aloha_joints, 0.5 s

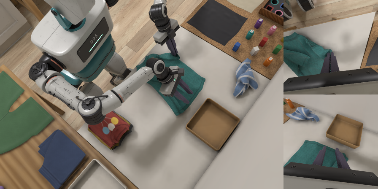R joints 102 9 -102 86 -113 69 77, 602 37 52, 59 9 -80, 15 -99 0, 40. L joints 97 65 -92 133 -104 81 -122, 425 230 29, 37 -5 -93, 20 98 2, 3. Torso joints 218. Base. Camera 692 -330 1065, -26 25 -93, 85 52 -10
[1.690, 1.131, -1.598, 2.316, -1.813, 1.407, -2.135, 0.03, 1.778, 0.151, -1.780, 1.500, -1.981, 1.198, 1.337, 0.31, 0.218, 0.000, 0.000, 0.000]

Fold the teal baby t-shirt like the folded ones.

[1.690, 1.132, -1.599, 2.317, -1.813, 1.406, -2.135, 0.02, 1.757, 0.035, -1.754, 1.354, -1.962, 1.155, 1.229, 0.31, 0.218, 0.000, 0.000, 0.000]
